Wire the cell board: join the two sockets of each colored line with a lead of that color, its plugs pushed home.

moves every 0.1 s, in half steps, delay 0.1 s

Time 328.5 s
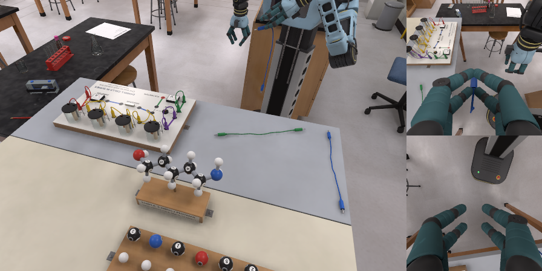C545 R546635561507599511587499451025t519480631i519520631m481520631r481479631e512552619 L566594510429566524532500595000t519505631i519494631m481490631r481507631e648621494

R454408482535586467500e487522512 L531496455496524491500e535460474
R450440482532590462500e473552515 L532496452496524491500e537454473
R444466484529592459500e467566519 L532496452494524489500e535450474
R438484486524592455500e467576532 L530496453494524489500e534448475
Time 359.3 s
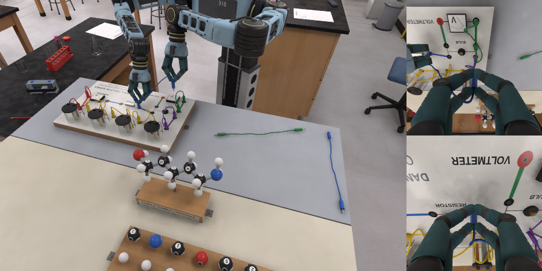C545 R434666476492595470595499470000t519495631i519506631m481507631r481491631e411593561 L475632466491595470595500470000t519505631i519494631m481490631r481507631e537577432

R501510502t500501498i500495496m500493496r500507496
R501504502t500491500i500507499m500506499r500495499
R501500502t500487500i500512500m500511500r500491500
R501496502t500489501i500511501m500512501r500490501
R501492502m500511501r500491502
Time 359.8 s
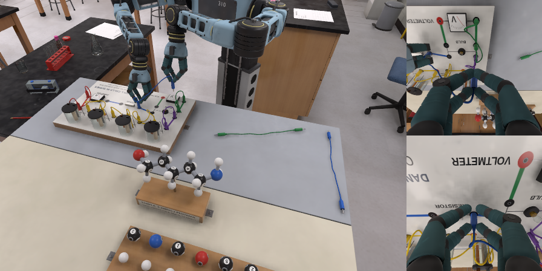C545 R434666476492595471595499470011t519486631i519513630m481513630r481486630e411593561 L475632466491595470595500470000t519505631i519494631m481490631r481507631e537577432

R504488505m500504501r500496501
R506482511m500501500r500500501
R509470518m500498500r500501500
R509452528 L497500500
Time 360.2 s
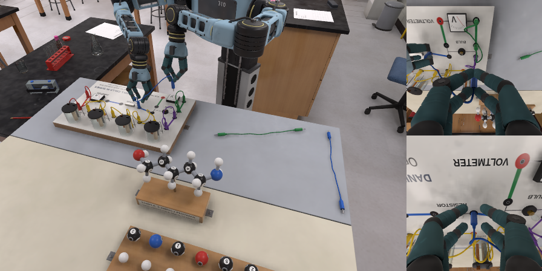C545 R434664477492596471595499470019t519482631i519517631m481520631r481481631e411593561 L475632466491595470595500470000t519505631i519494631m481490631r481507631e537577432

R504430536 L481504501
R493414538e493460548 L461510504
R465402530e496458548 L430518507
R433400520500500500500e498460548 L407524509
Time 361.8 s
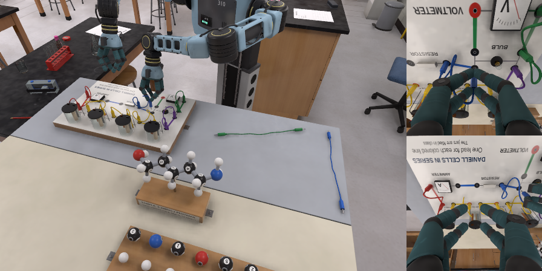C545 R409632483491595471595500470019t519482631i519517631m481518631r481481631e410580575 L449657468491595470595500470000t519505631i519494631m481490631r481507631e519589445

hold
L504508499
L504518499
L504522499
L503520500
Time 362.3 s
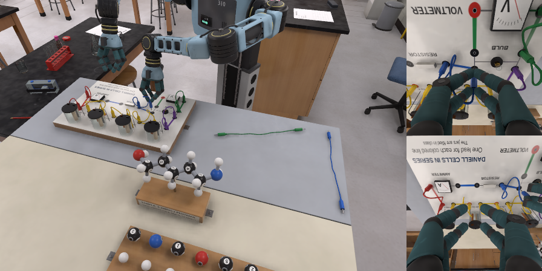C545 R409632483491595471595500470019t519482631i519517631m481518631r481481631e410580575 L450658467491595470595500470000t519505631i519494631m481490631r481507631e519589445

L503516500
L503516500
L503518500
L503520500
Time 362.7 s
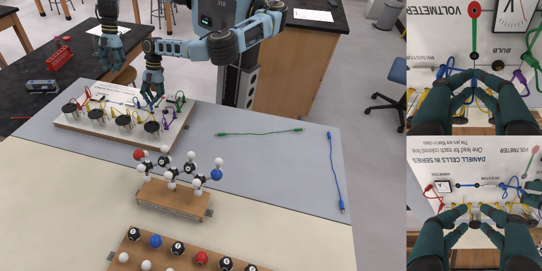C545 R409632483491595471595500470019t519482631i519517631m481518631r481481631e410580575 L450661467491595470595500470000t519505631i519494631m481490631r481507631e519591445

L503520500
L504524499
L504524499
L503524500
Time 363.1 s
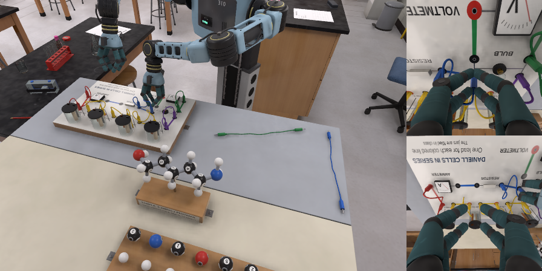C545 R410632483491595471595500470019t519482631i519517631m481518631r481481631e410580575 L450664468491595470595500470000t519505631i519494631m481490631r481507631e518592446

L503526500
L502524499t500488494
Lm500520490
hold
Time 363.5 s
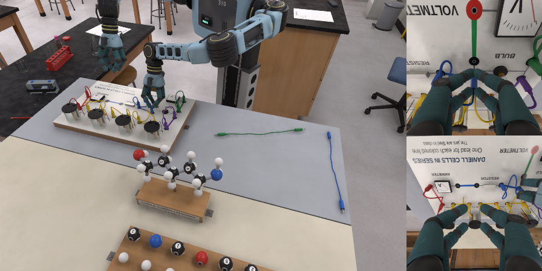C545 R410632483491595471595500470019t519482631i519517631m481518631r481481631e410580575 L450666468490595469595500470000t519505631i519494631m481491631r481507630e518593446

L502518499
hold
hold
R501500502503506498500t500498500i500503500m500502500r500498500 L503514500i500519490
R504500505509516496500 L503510500t500494496i500512493m500513494r500488495
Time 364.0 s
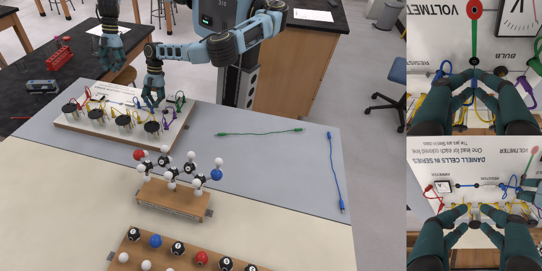C545 R410632483491595471595500470019t519482631i519517631m481518631r481481631e410581575 L450666467490594469595500470000t519505631i519494631m481491631r481508630e518593446

R506502511517530493500 L503504500t500505499i500499498m500501498r500501499
R506502515524542489500 L503498500t500512500i500489500m500492500r500509501
R509502518531552485500 L503496500t500512501i500488501m500490501r500511502
R509502523533558481500 L503494500m500490501r500511502
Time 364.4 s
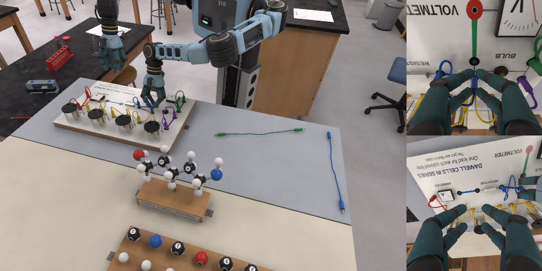C545 R410633485491598481589499455024t519480631i519520631m481520631r481480631e410580572 L450666467490595470595500470006t519512630i519490630m481488630r481511630e518593446

R511502524532562476500e502492456 L505488504m500492501
R509502523531564475500e503494460 L507482510m500494501r500502500
R507504522529564471500e503496470 L510464520i500499500r500499500
R504504522526564468500 L511446532502498499500t500502500i500497500m500495500r500501500
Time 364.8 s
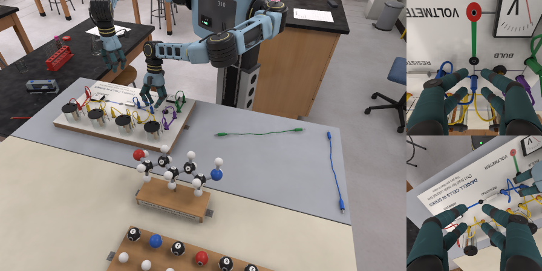C545 R411633489501600500569499427024t519480631i519520631m481520631r481480631e410579566 L450664468490595470595500470019t519518631i519483631m481480631r481520631e518592446

R502506523522562466500 L510426540506494498500m500499500r500501500
R499506523520562463500 L505414544515486497500m500501500
R499504523517562463500 L490412540530474493500m500503500
R498506524514564462500 L477420532547460490500
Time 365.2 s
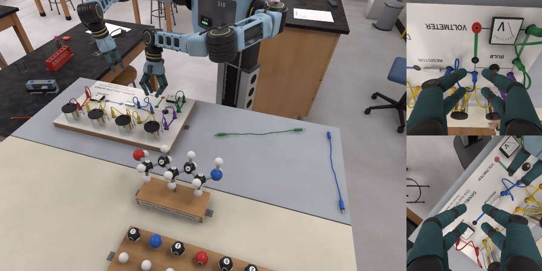C545 R412634492522597508540499408024t519480631i519520631m481520631r481480631e410580564 L451653474493596474597501474024t519520631i519480631m481478631r481520631e518588446

R496506525509564461500 L465436523561448492500
R495508526506564461500 L459452515572440497500
R495506526502562459500 L456468510577436503500
R494508529499562458500 L456478508577434510500
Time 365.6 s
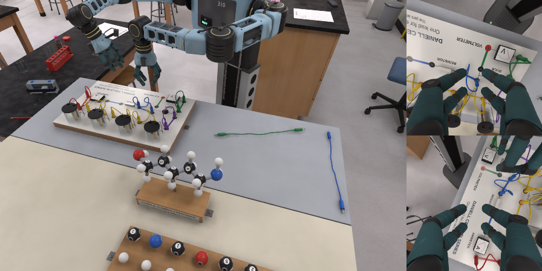C545 R411635496544590502505499400024t519480631i519520631m481520631r481480631e410583568 L445643479499600506600500502024t519520631i519480631m481480631r481520631e517588447

R494508529495562459500 L459486505577434517500
R494508532492564462500e507516577 L461490504575432524500
R495508534489564461500 L464492504573432531500
R494508536484564462500 L466494505569432536500
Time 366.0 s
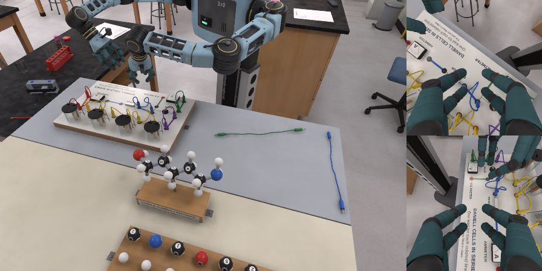C545 R410637500560578481471499404024t519480631i519520631m481520631r481480631e410587578 L437641481482588543592500538024t519520631i519480631m481480631r481520631e522597443

R493510538481564464500 L471496504565434544500
R493510538480562465500 L473498507561434549500e596604489
R494510539476560468500 L477500509555436554500e596606502
R494510536477558472500 L480500510548438554500
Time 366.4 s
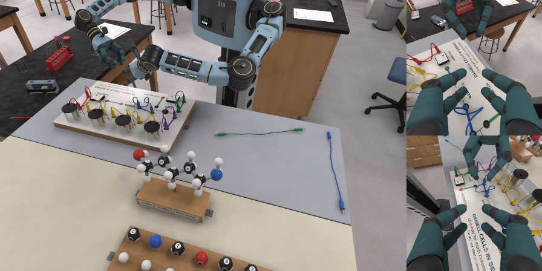C545 R409638505562562452440500420024t519480631i519520631m481520631r481480631e414589594 L431640482446562557572500569024t519520631i519480631m481480631r481520631e535610439

R498508531479548478500 L487500509537450547500
R498506524484536485500 L493498510526462538500
L499498508516478525500
R499502506495510496500 L501498504
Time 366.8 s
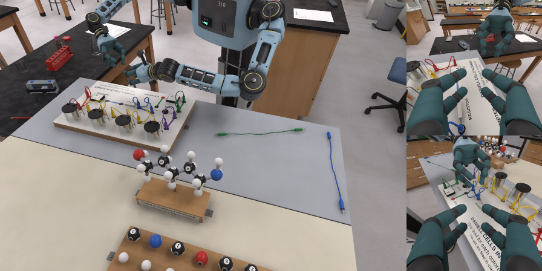C545 R408639510554548431421500438024t519480631i519520631m481520631r481480631e420588606 L428639483420535548551500586024t519520631i519480631m481480631r481520631e546624441

R503500500
hold
hold
hold
hold
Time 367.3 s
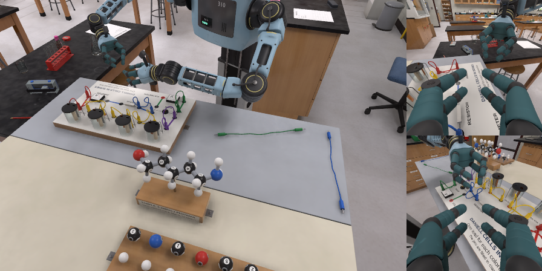C545 R408639510553547429420500440024t519480631i519520631m481520631r481480631e421588608 L427639483417531546548500587024t519520631i519480631m481480631r481520631e548626442

hold
R504498499
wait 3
B500500501
B498503507
R503498500 B495508518
B492514532
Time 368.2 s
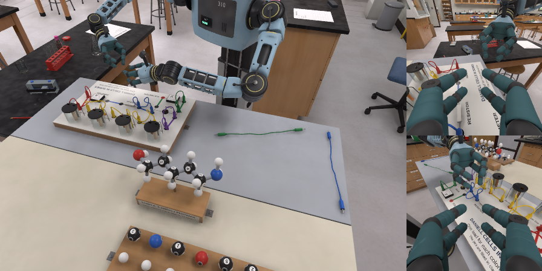C545 R408639509553547430420500440024t519480631i519520631m481520631r481480631e421588607 L428639483417531546548500588024t519520631i519480631m481480631r481520631e549626442

B489520545
B486525556
B483528564
B481530571
